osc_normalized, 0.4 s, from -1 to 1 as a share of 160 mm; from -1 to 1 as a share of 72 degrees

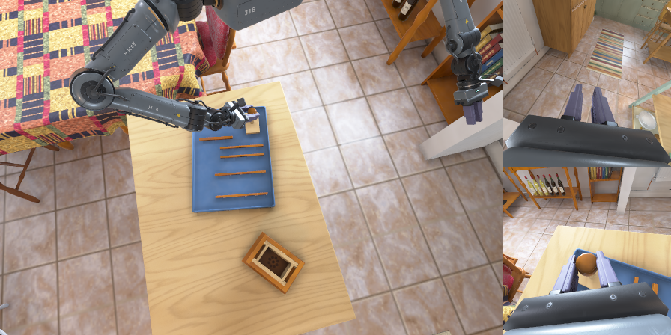R 230 -138 110, -9 79 -60, 99 11 0, 35. L 662 561 155, 85 -6 -53, -6 -100 0, 20. Base. Camera 705 -389 1079, -27 14 -95, 46 89 0

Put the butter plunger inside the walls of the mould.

[0.188, -0.063, 0.273, -0.004, 0.010, -0.101, 0.48, 0.000, 0.000, 0.000, 0.000, 0.000, 0.000, 0.57, 0.000, 0.000, 0.000]
